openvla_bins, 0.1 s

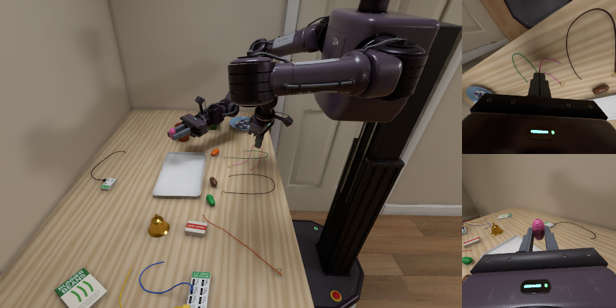R -214 -70 935, -72 45 -53, -70 -42 58, 22. L 104 -37 965, -8 72 69, -55 54 -63, 1. Base. Camera 1404, 3 -83 -56

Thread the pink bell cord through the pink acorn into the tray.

128 128 128 128 128 128 0 119 122 118 135 122 126 0 128 128 128
